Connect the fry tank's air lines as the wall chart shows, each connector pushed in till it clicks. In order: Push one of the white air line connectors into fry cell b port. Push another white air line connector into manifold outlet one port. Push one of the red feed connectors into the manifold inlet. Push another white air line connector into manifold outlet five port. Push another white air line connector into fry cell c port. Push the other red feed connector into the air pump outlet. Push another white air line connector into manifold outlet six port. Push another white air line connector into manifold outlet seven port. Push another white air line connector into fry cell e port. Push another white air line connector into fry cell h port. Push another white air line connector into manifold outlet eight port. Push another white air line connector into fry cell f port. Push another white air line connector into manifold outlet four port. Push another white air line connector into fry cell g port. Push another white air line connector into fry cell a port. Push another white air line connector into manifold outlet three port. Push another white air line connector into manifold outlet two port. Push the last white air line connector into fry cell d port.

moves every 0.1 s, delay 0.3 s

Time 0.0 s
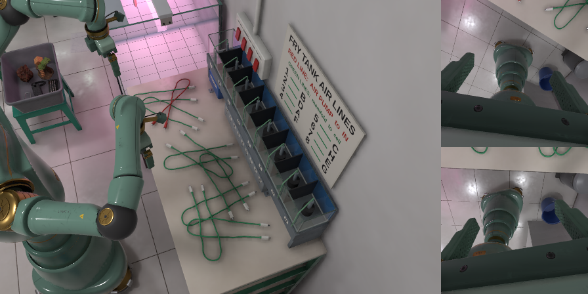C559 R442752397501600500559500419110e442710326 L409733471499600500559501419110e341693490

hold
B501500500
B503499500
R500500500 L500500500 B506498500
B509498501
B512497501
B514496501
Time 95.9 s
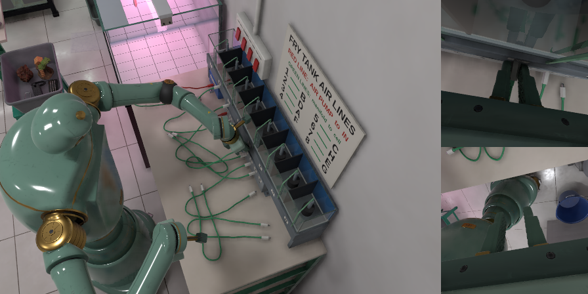C559 R466779334491597525531526409026e434744262 L529813439548586517534500406012e452778481

hold
hold
hold
L499499500
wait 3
R505502506500500498500 L499499500500500500515
R513504514500499496500 L498498500500500500514
R522508524500499494500 L492489497
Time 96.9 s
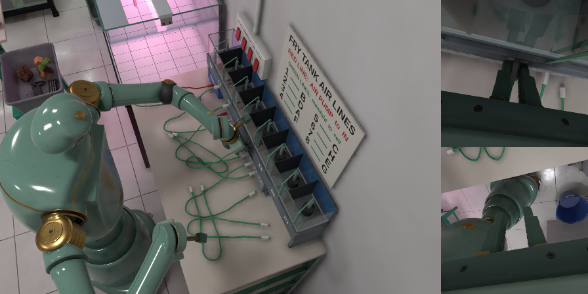C559 R466779334492597525531526409026e434744262 L529813439548586517534499406012e452778481

R531511532500499492500 L485480495500501501500
R538513539500498490500 L473479496499505502500
R542515543500497489500 L462482499499511504500
R542515545500497488500 L455480505499517506500
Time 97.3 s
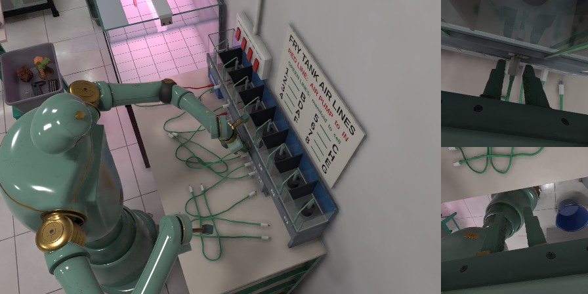C559 R474782342498597524534523409026e440744266 L526810438548586517534499406026e452777482

R543515544501498487500 L452476509499522508500
R543514544501498487500 L454470512499524509500
R543514544501497487500 L458465513500524509500
R543515544502497488500 L459463514501524509500
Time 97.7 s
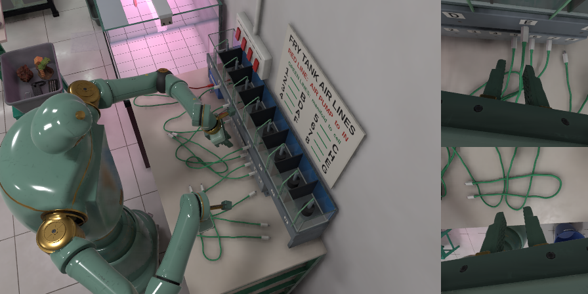C559 R491788357510597523540517410026e456748280 L512802439546588508519499402026e448774492

R543516544502497488500 L459463515502524509500
R543516543502496487500 L458462515503525509500
R541519542502496487500 L458462514503525509500
R535528536502497489500 L460464513504523509500e485473513
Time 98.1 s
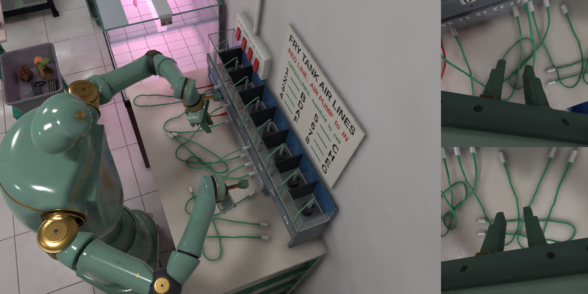C559 R513795379527593525548510413026e467754299 L491785445534594492478500402026e439764506

R528538529502498491500 L464468513504521508500e486472509
R521545520502498493500 L474476509503516506500e486473508
R513546514501499494500 L483484506502510503500e489480505
R508539509501499496500 L491492503501505502500e494491503
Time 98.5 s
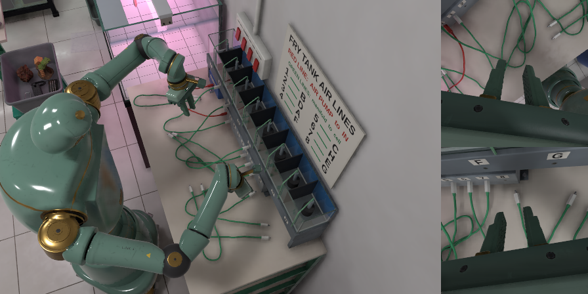C559 R528804394538588528553503415026e471763317 L475771451520597488449500414026e431751513

R505528505501499497500 Le498497501
R503515502
R501504500
hold
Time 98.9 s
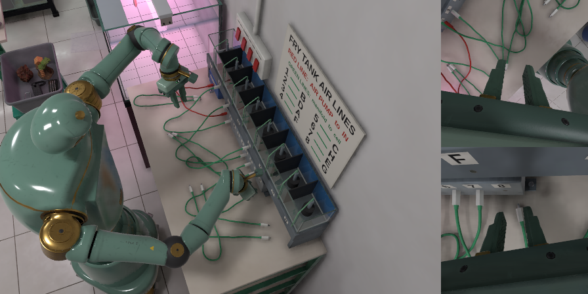C559 R536823401544585530556501417026e469774326 L467764455513598488435500424026e426743516

hold
R501512498499500501500
R501523497499500502500
R501525498
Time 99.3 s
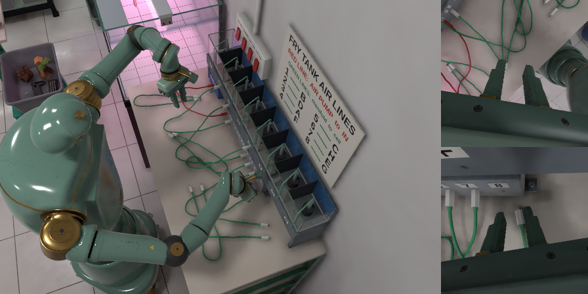C559 R537827402545584530556500417026e469776328 L467764455513598488435499424026e426743516

R500520499
R499512499499500500500
hold
hold
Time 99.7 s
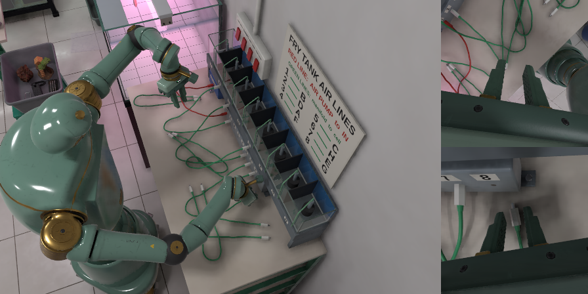C559 R537836401543585530556500417026e467779330 L467764455513599488435499424026e426743516

hold
R500500500500500500474
hold
hold
hold
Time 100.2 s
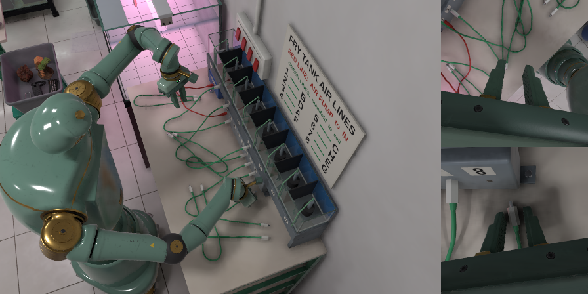C559 R537838401543585529556500417026e467780331 L467764455513599488435499424026e426743516

hold
hold
hold
R500486500
R500473500
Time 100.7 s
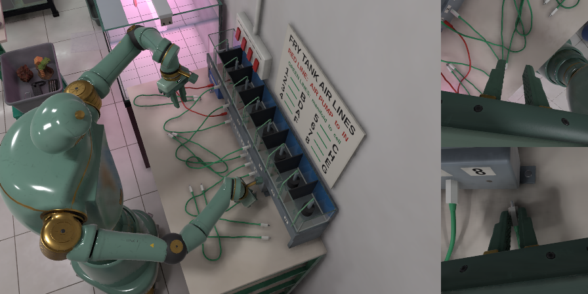C559 R537838401543585529556500417012e467780331 L467764455513599488435499424026e426743516

R500465499
R500462498 L499499499
R501459492500501500500
R503460483500503500500
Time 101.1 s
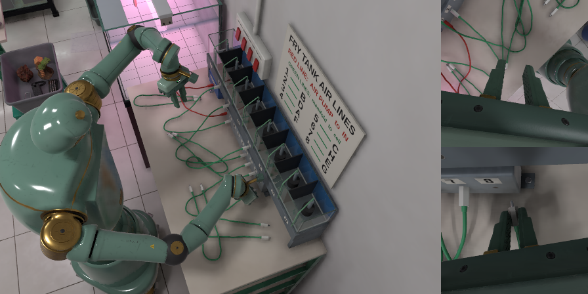C559 R537830401543585529556500417012e468778329 L467764455513599488435499424026e426743516

R505469467500505501500e503482472
R507478452500506501500
R508484443500507501500
R509487441499508501500
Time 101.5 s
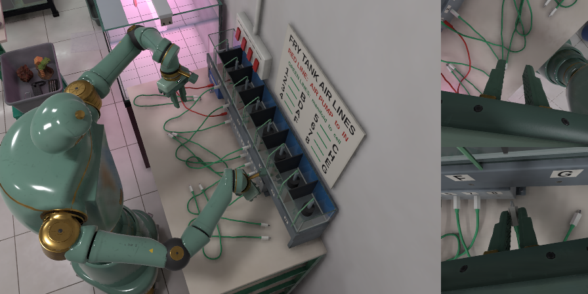C559 R538813395545585528553500415012e470771324 L467764455513598488435499424026e426743516

R510489443499508501500
R513493448499507501500
R518502468500505500500
R523511489500503500500
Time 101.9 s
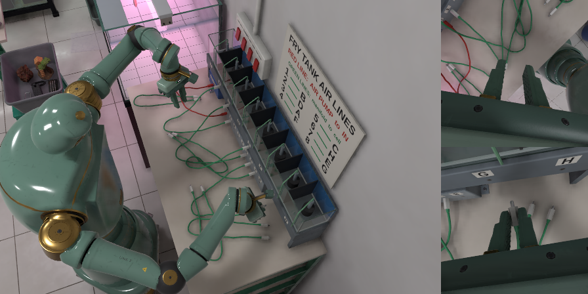C559 R541806371546586522543500410012e468766307 L467764454513598488435499424026e427743516

R522514502
R517512506
R509507504 L499499500
hold
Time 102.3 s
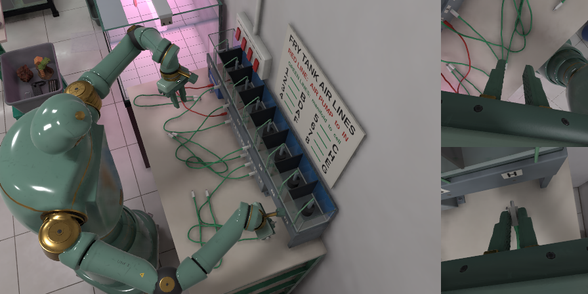C559 R549808359547586519538501407012e467766303 L467764454513599488435499424026e427743516

hold
hold
hold
R503500499
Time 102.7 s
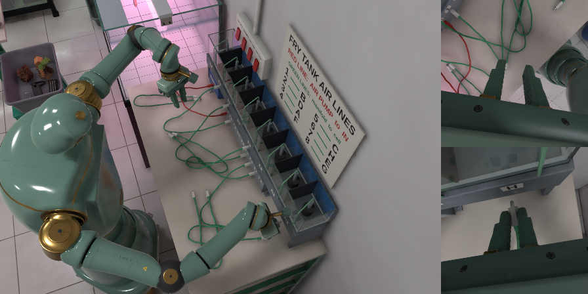C559 R553811361547586519537500407012e468767308 L467764454513599488435499424026e427743516

R505500498
R505500498
R505499499500501500500
R505499501
R505499503
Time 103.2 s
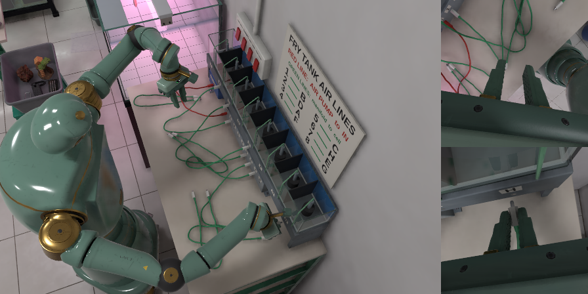C559 R554811360547586519537500407012e469767309 L467764455513599488435499424026e427743516

R506500503
R509500503
R512500504
R514500505
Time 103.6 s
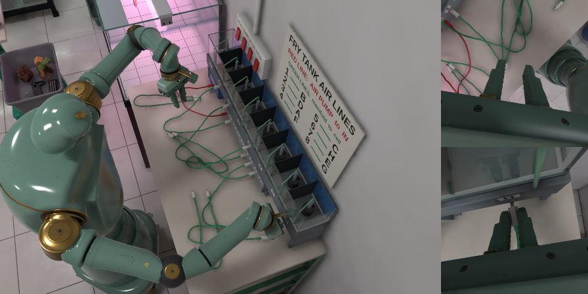C559 R556811360547586519537500407012e469767312 L467763454513598488435499424026e427743516

R515500506
R516501506
R506503503
R500502501
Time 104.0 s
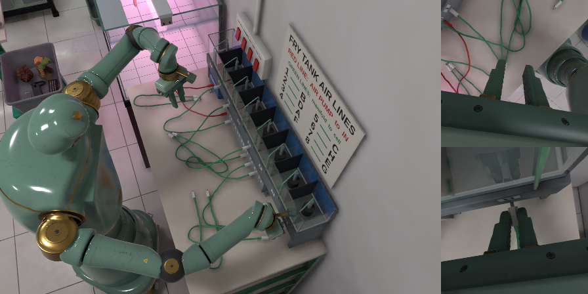C559 R556811360545588518537500407012e470766315 L466763454513598488435500424026e427743516

R499502501
hold
hold
R499502502
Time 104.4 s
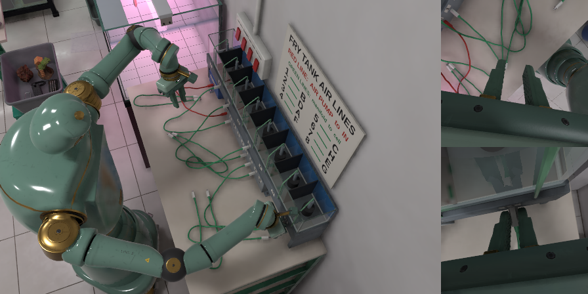C559 R558811361547586518536500407012e470766315 L467763455513598488435499424026e426743516

R498502501
hold
hold
R499499500500500500500
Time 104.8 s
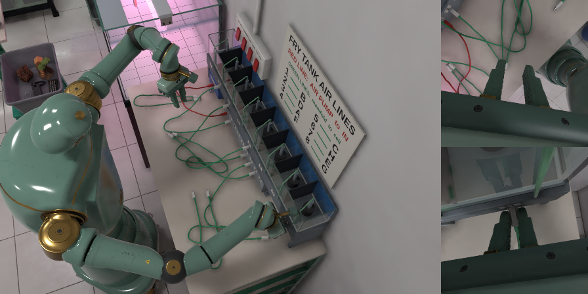C559 R558811361548586518536500407012e470766314 L467763455513599488435499424026e427743516

hold
hold
hold
hold
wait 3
